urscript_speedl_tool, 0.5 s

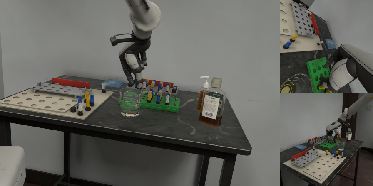R 1 235 967, 26 96 14, -45 -1 89, 21, tips 21 37 176, 21 96 178, 9 62 104, -14 58 93, -30 56 84. Base. Camera 1078, 2 27 96, 100 -9 0

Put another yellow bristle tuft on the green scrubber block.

speedl(in_tool([0.127, 0.063, -0.039, 0.15, 0.00, 0.43]), a=5)
rq_move(216)
set_thumb([0.000, 0.000, 0.000])
set_index([0.000, 0.000, 0.000])
set_middle([0.000, 0.000, 0.000])
set_ring([0.000, 0.000, 0.000])
set_little([0.000, 0.000, 0.000])
set_base([0.000, 0.000, 0.000])
